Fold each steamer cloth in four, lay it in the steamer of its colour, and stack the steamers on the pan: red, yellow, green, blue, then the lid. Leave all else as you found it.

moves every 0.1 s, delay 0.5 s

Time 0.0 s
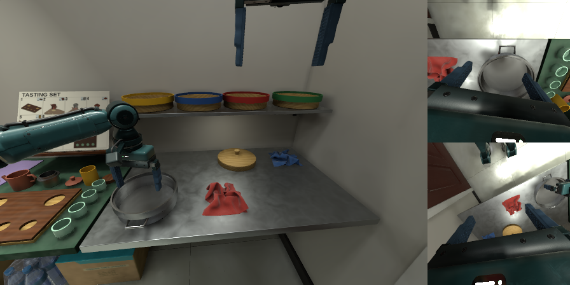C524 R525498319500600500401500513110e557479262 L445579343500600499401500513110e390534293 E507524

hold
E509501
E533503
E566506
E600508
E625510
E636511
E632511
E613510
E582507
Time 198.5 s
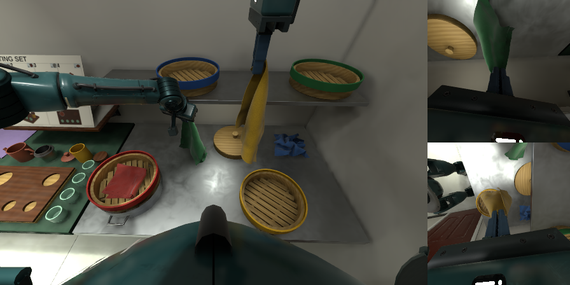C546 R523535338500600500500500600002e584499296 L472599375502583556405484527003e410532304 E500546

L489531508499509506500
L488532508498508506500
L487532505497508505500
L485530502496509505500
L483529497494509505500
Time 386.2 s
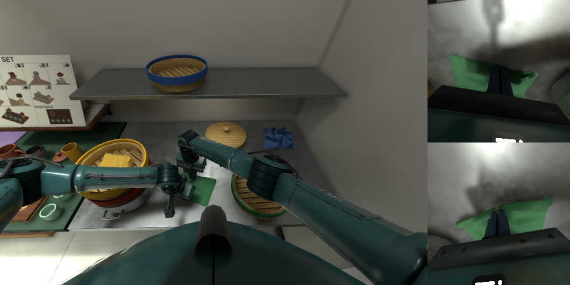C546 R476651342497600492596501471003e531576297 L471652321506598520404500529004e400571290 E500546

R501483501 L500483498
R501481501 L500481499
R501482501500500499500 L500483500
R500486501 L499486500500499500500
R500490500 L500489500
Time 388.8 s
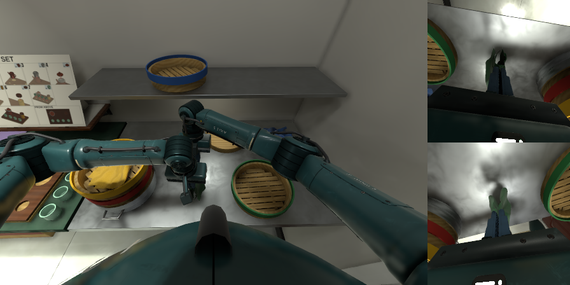C546 R483622338499599485600500492003e546569304 L481623317501599515400500508004e406562298 E500546

hold
hold
hold
hold
hold
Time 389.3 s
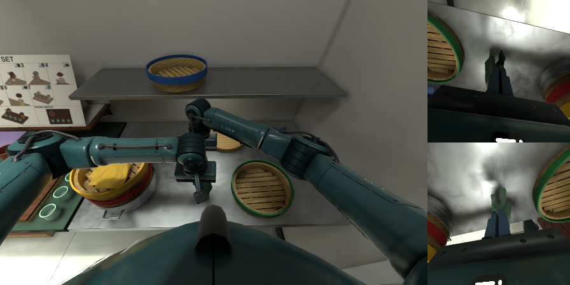C546 R488620337500599483600500498003e551569305 L488621316500599514400500503004e413563301 E500546

hold
hold
hold
hold
hold
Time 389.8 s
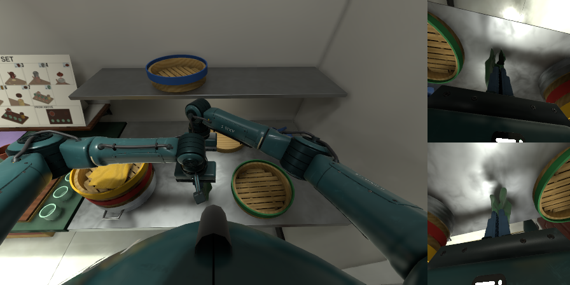C546 R488620337500599483600500497003e551569305 L488621316500599514400500503004e413563301 E500546

hold
hold
hold
hold
hold
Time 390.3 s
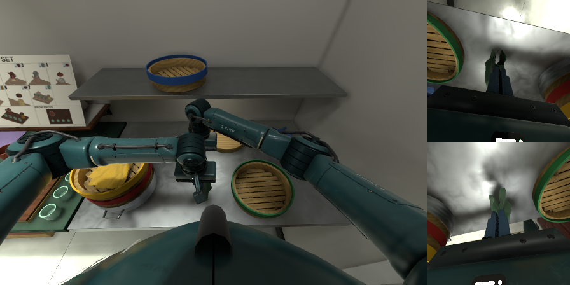C546 R488620337500599483600500497003e551569305 L488621316500599514400500503004e413563301 E500546

hold
hold
hold
hold
hold
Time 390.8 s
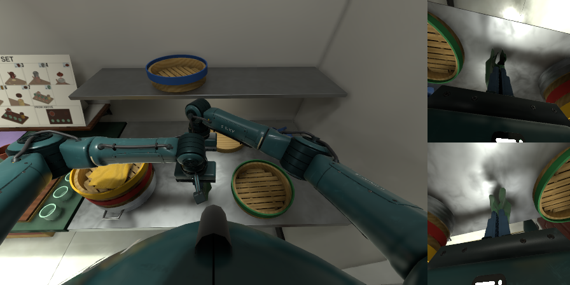C546 R488620337500599483600500497003e551569305 L488621316500599514400500503004e413563301 E500546

hold
hold
R505500500 L505500500
R511500500500499500500 L511500499500499500500
R517501499 L518500499
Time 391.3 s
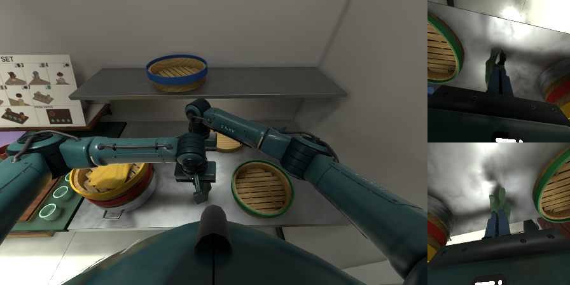C546 R488620337500599483600500497003e551569305 L488621316500599514400500503004e413563301 E500546

R521501498 L522500499500499499500e520501507
R523501499499499500500 L524501499500498499500e521501507
R524501499 L524501498500498498500
R523502499500498500500 L524501499
R524503499 L524501499500499499500
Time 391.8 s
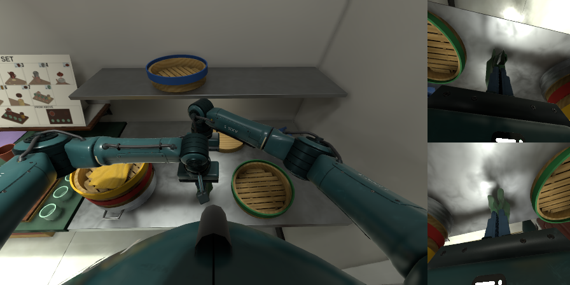C546 R491620337500599483600500498003e554570305 L491621316500599514400500502004e415564302 E500546

R523503499500499500500 L524501499500499499500
R523503500499499500500e518505494 L524502500500498499500
R523503500 L523502501500499498500
R523504500500499501500 L523503501
R523504500500499502500 L523504500501500498500
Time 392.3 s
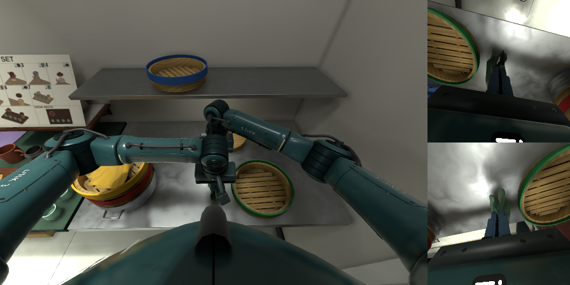C546 R503621337500599483600500500003e565571304 L503622315502599514400502500004e426565305 E500546

R523505500500500502500 L523505500500499498500
R523506501500500502500 L522507500500499498500
R522508501 L522508500500500497500
R522509500500500501500 L522508500e517502499
R522509500500500502500 L522508500500500498500
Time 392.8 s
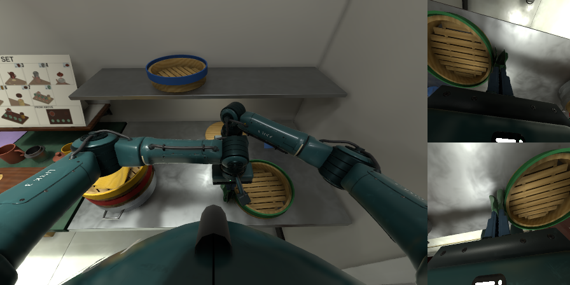C546 R514623337499598483600501501003e575573301 L514623315504599514400504499004e437567306 E500546

R522509500 L522509500500500498500
R521510500500500502500 L521511500500500498500
R520511500500500502500 L520511500500500498500
R520512500500500502500 L520512501500500498500
R520513500 L520512501501500497500
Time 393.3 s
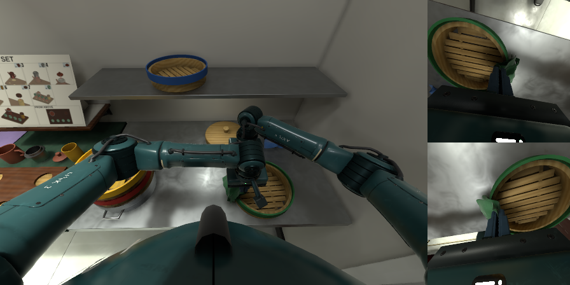C546 R527627337496598483600504501003e585574297 L527627315507599514400507499004e447569305 E500546

R520514500500500502500 L519513500
R520513500 L519513500500500498500
R519513500500500502500 L520513500500500498500
R519513501500500502500 L519513500500499498500
R520513500500500502500 L519513500
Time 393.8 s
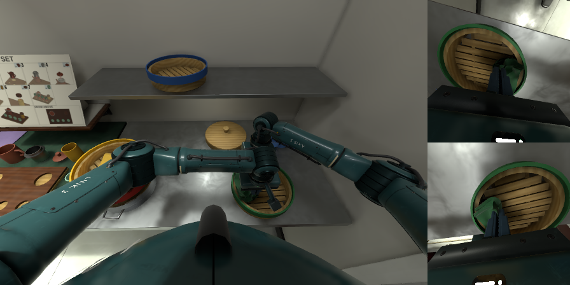C546 R537632337492598483600508501003e593576292 L538632315510599514401511499004e456572303 E500546

R521512500500500502500 L520512501500500499500
R519511500 L520511500e521499491
R516509500500500501500 L516509500500500499500
R512507500500499501500 L512506501
L506503500500500499500
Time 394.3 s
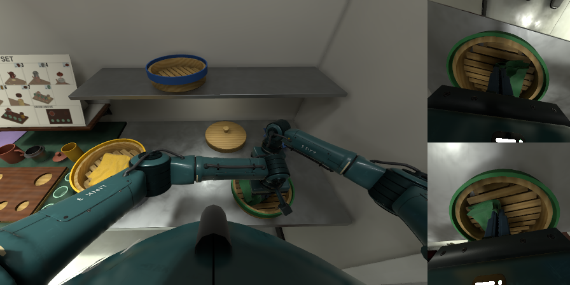C546 R548639337489598482599511501003e599577288 L548639315513598514401514498004e466575299 E500546

L502501500
R500500500
hold
hold
R501500500500500500510 L501499500500500500510
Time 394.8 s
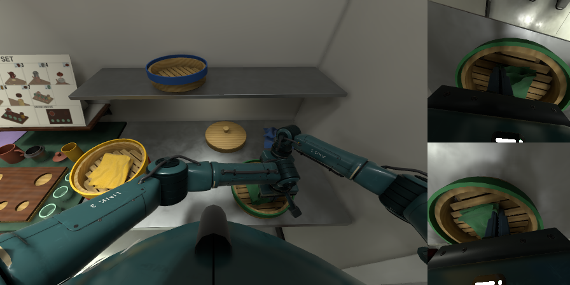C546 R556644337487598482599514502003e603577284 L556644316514598514401515499004e475575294 E500546

R501500500500500500516 L501499500500500500516
R502499500 L502498500
R502498500500500500511 L502498500500500500512
L502498500
R501498501 L501499500e501495502
Le500495502
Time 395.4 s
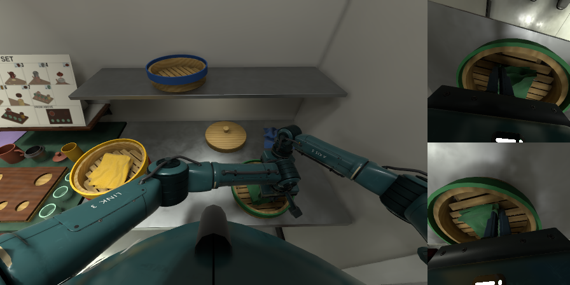C546 R556644337487598482599514502011e603577284 L556644316515598514401515499010e476575294 E500546

hold
hold
hold
R502497499 L503497500500500497500
R504493499 L505493500500500493500
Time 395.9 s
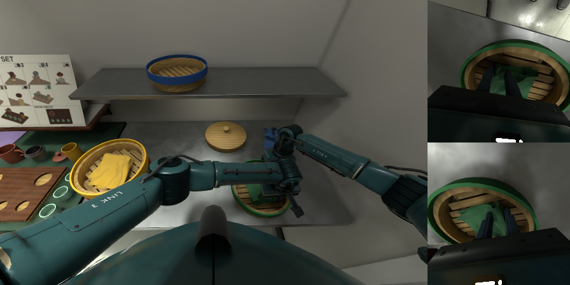C546 R557643337487598482599514502026e603577284 L557643316515598514401515499026e477574294 E500546

R506487499500501501500 L506487501500499490500
R505484499 L506483501500500490500
R504481500 L505481500500500490500
R503480501 L504480500500500492500
R503480502 L501480500
R502480503 L500480500499501501500
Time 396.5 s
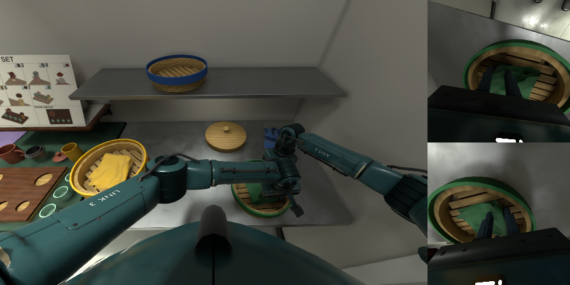C546 R558642337487598482599514502026e604576283 L558642316519597514402519499026e475574295 E500546

R502481504 L498481500498501503500e503487506
R502481506 L498482500498501504500e504485506
R501484506 L497485500498500503500
R500489504 L498489499499500502500
R500494502 L499494500
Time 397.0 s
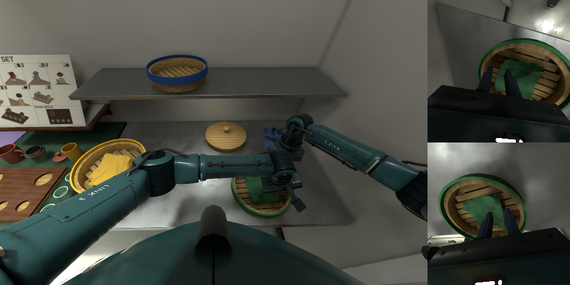C546 R560633337486597483599515501026e608572283 L560633316533593514406533498026e468574298 E500546

hold
hold
hold
R501498502501497499500 L498500500499500501500
R502496504501493497500 L495500501
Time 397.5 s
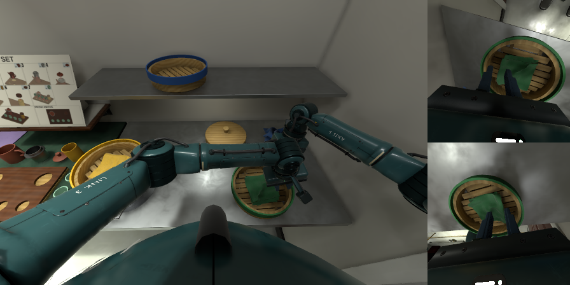C546 R561624340486597482599515501026e608569285 L559624316528595511404529498026e469568301 E500546

R504493507502489496500 L491499502499500502500
R505491509502486495503 L489499502499501503503
R505491509503484495500 L488499503
R505491509503484494500 L488500503499500503500
R505492509503484494500 L488500503499500503500
R505493509503484495500 L489500503499500503500
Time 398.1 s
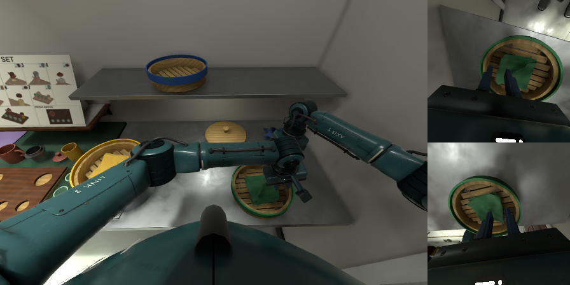C546 R561622341490598483599512508026e607568286 L558624316527596510404527498026e469568301 E500546

R505495509503485495500 L488500503499500502500
R504496508503485495500 L488500502499500502500
R504497508503484494500 L489500502499501503500
R503498508503484495500 L489500503499501503500
R503500508502484496500 L489500503499500503500
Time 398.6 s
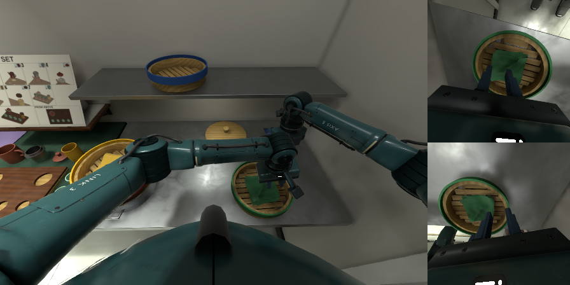C546 R564618346503599487594501535029e605565290 L552623317522597509403522499029e465568303 E500546

R503501507501484496500 L489500503499500502503
R503502506500483496500 L488500503499500503500
R502502506500483496503 L488500503499500503500
R502503506500483496500 L489500503499500503500
R503504506500484496500 L489501503499500502500
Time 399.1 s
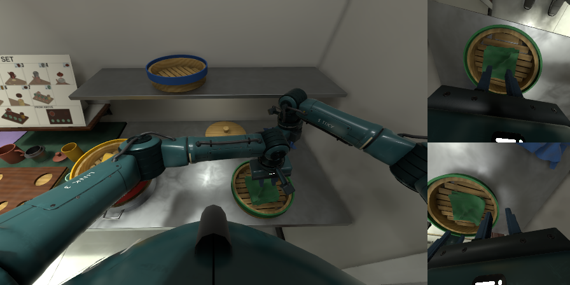C546 R566616350515599495580491560029e603562292 L545623319518598507402518499029e462567304 E500546

R503505506500484496500 L488501503499500502500
R502505506500484496500 L488501503499500503500
R502506506500483496500 L489502503499500503500
R502507506500483496500 L488503504499500503500e495495503
R502507506500484497500 L487503504499500502500e493496503
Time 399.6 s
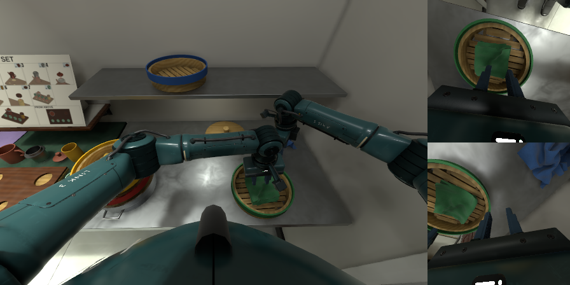C546 R567618353523597501557486581032e602561294 L540623320513599505401513499032e459567305 E500546

R501507507500484497503 L488503504499500502503
R501507508500483496500 L488504503499501503500
R500507508500483496500 L489505503499501503500
R500507509500484495500 L489505503499500503500
R500508509499485495500 L489505503
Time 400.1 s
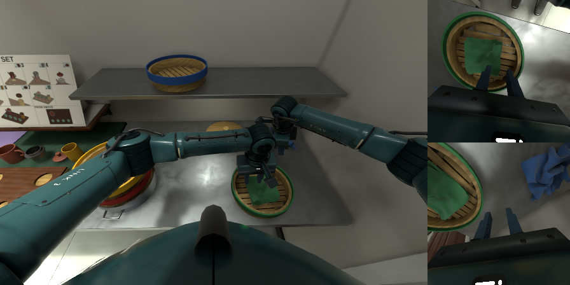C546 R568621356528596509530483594032e602560294 L533624322508600503400509498032e456566306 E500546

R500509510498484495500 L490505503499500502500
R499510511498484495500 L490505503499500503500
R499511512499484494500 L491505502499500503500
R498513513499484494500 L492505502499500502500
R498513514499484494500 L493506502499500501500
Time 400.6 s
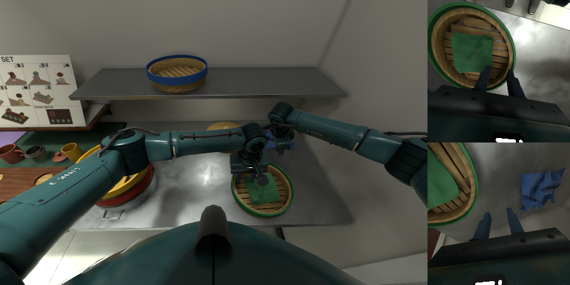C546 R569625361531593518499482598035e601561295 L527626324504600502400504499035e453566306 E500546

R497514515498484494500 L493507502
R497515516498485494500 L494508501
R496516518498485495500 L495510501
R496518521497485495500 L495511502
R495520524496485495500 L495511502
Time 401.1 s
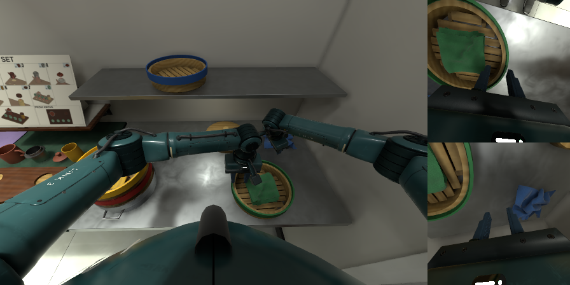C546 R568630367535591524470486594035e597561297 L523629325500600500400500499035e451567306 E500546

R495518523496488496500 L496509501
R495513518497491497500 L498507500
R497507510498495498500
L500501500
hold
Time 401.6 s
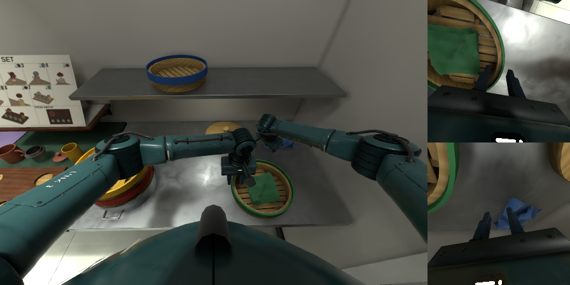C546 R567638375536588530446493584035e588564301 L520633326500600499400500499035e448569305 E500546

hold
L500501500
L500504500
L500506500
L500506500
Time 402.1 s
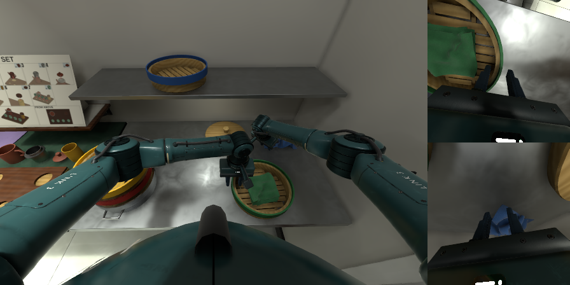C546 R565644383536588530435501576035e577567304 L519636326500600500400500499035e448570305 E500546

L500506500
L500506500
L500506500
L500506500
L500506500
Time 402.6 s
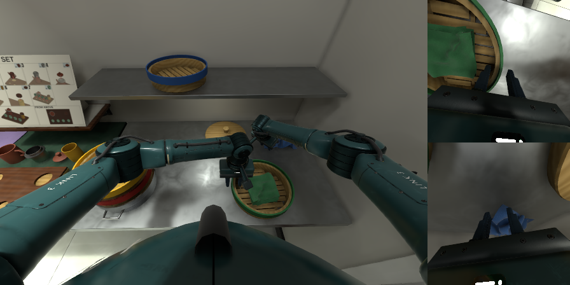C546 R565644383536588531435500576035e577567304 L519638326500600500400500499035e448571305 E500546

L500506500
L500506500
L500506500
L500506500
L500506500
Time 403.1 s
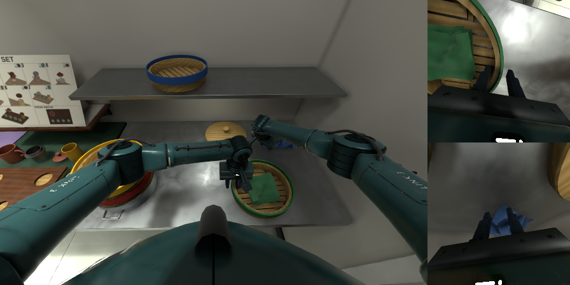C546 R565644383536588531435500576035e577567304 L519641326500600499400500499035e449572304 E500546

L500506500501500500500
L500505500
L500503500
hold
hold
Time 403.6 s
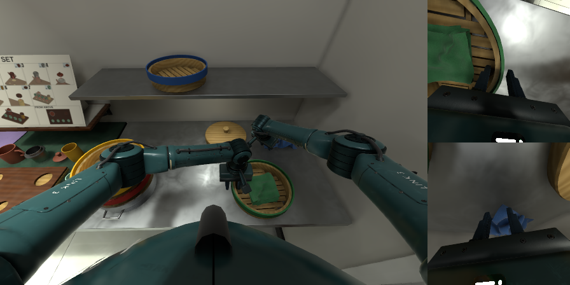C546 R565644383536588531435500576035e577567304 L519644326500600499400500499035e449574303 E500546

L500500500500500500465
hold
hold
hold
hold
hold
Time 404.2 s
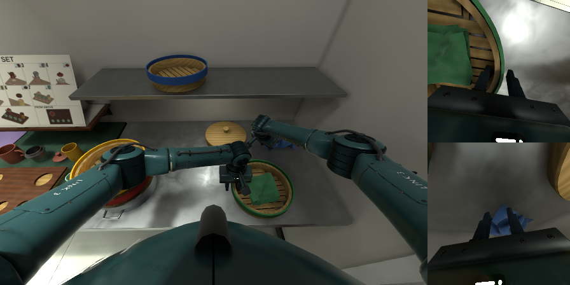C546 R565644383536588531435500576035e577567304 L519646326500600500400500499035e449574303 E500546

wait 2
L497492500
L495482499e492490506
L491469499500499500500e486484509
L487463499e481483509
L483460500e477483508
L480462499e476483506
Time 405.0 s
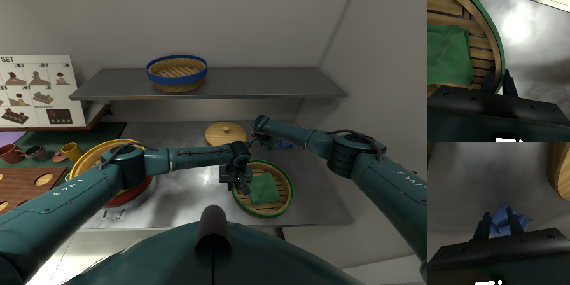C546 R565644383536588531435500576035e577567304 L519646326500600500400500499016e449574303 E500546

L477463500
R500500500 L475465501
L472466501
L469467501
R500500500 L468470501
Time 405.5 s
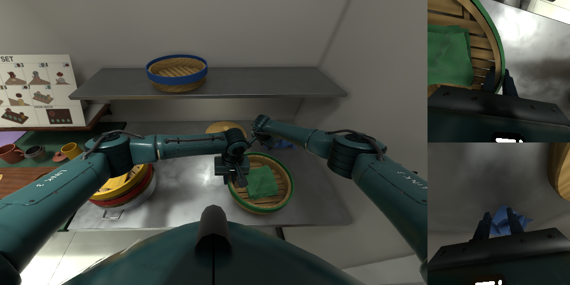C546 R565643383536588531435500576035e577567304 L513631326499600500400499498016e442567306 E500546

L467472502
L466476502
L465480502e470487492
L464482502e467487489
L462483502
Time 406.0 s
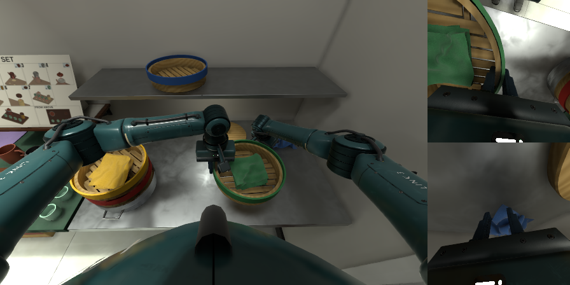C546 R565644383536588531435500576035e577567304 L499613326499600500400499498016e427559307 E500546

L461484502
L459485503
L458487503
L457488503
L457491503
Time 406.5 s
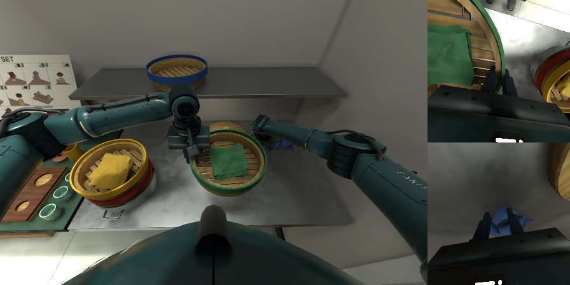C546 R565644383536588531435500576035e577567304 L481601327499600500400499498016e411552303 E500546

L457494503
L458497502
L458499502
L458499502e479494475
L457500502e480494474
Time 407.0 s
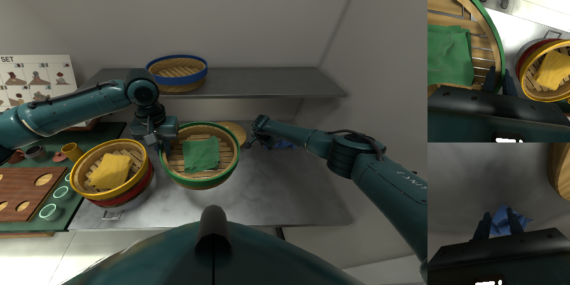C546 R565644383536588531435500576035e577567304 L460594328499600500400499498016e394549294 E500546

L457500502e482493475
L457500502
L456500502
L457501502
L457501502
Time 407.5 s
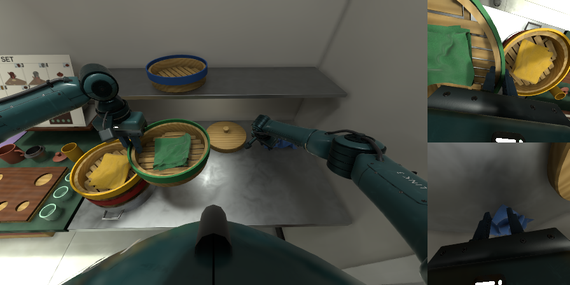C546 R565644383536588531435500576035e577567304 L440592329499600500400499498016e381546281 E500546

L458501503
L458501502
L459503502
L459508502
L462513502
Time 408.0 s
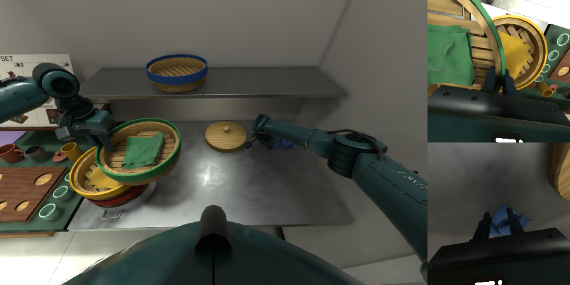C546 R565643383536588531435500576035e577566304 L417592330499600500400499498016e373544268 E500546

L469513501
L478511501
L488505501
hold
L500499500
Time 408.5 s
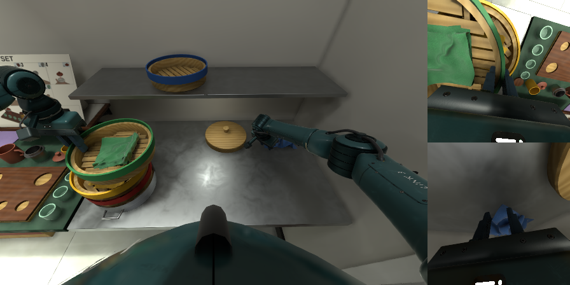C546 R565643383536588531435500576035e577566304 L393594331499600500400499498016e370543260 E500546

hold
hold
L501500498
L501500497500500498500
L501501495
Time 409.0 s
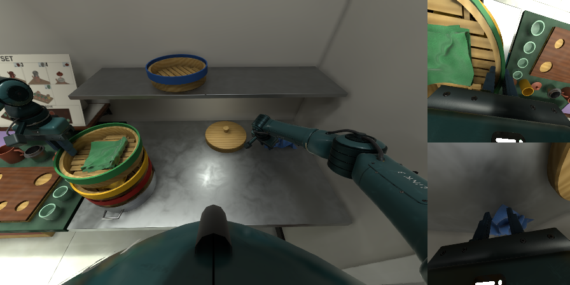C546 R565643383536588531435500576035e577566304 L383599332499600500400499498016e369544258 E500546

L501500496501501498500
L501500497
hold
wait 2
L500500500
L500502500
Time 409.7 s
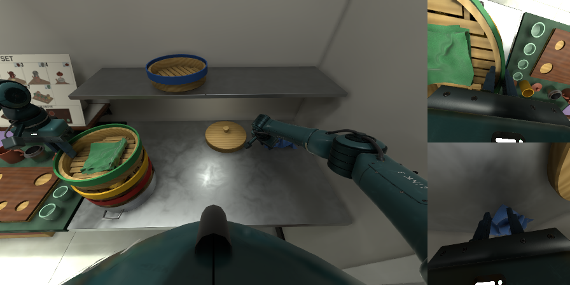C546 R565643383536588531435500576035e577566304 L383599330500600500400500498016e369543256 E500546

L500504500
L500504500
L500504500
L501504500
L501504500499500500500
L500504500
L500504500
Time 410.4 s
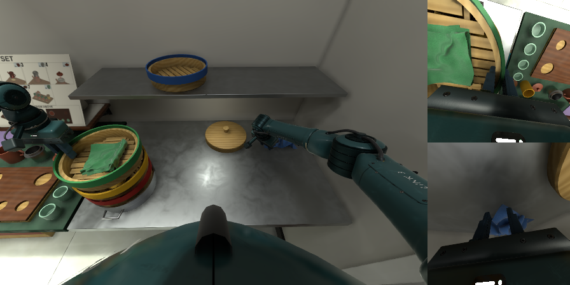C546 R565643383536588531435500576035e577566304 L383601330501600500400501499016e369543256 E500546

L500504500
L500504500
L500504500
L500504500
L500504500
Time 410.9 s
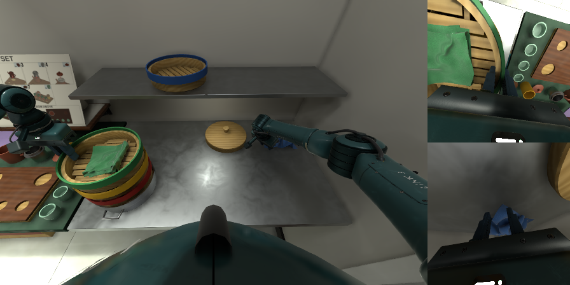C546 R565643383536588531435500576035e577567304 L383603330500600500400500499016e369544257 E500546

L500503499
L500499500
hold
hold
hold
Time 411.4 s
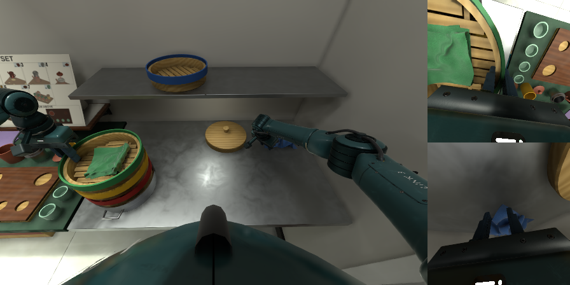C546 R565643383536588531435500576035e577566304 L383605330500600500400500499016e369545257 E500546

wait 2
L500500500500500500506
L500501500500500501510
hold
L500501499500500500514
L500501500
